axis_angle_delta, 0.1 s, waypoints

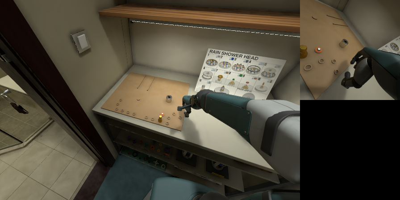R 468 105 68, 0 -1 -100, 97 22 -1, 19, tips 17 23 106, 17 71 108, 6 44 74. Base. Camera 18 193 581, 68 17 -71, 24 -97 0

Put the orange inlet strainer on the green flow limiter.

position: -0.2 7.7 -0.9; rotation: 0.05 -0.03 1.00 9.2; gripper: 1.9; thumb: 0.0 0.0 0.0; index: 0.0 0.0 -0.1; middle: 0.0 0.0 -0.1
